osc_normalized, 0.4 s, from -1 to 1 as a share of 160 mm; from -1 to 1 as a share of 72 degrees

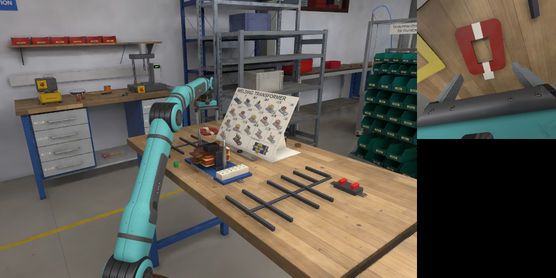R 918 359 59, 0 0 -100, -85 52 0, 110. Base. Camera -354 -732 495, 72 62 -31, 64 -77 -3

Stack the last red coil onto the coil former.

[0.000, -0.004, -0.004, -0.001, 0.001, -0.001, -1.00, 0.000, 0.000, 0.000]
